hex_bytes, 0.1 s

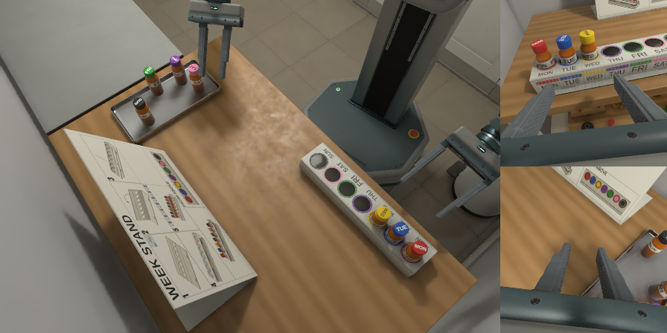R -133 695 621, -15 69 -71, -98 1 21, 42. L 358 769 301, -75 44 -50, -56 0 83, 96. Base. Camera 835, -5 89 45, 100 5 0

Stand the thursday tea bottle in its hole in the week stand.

7A390779C7C27F9836AB08008008008008008003FB800800800
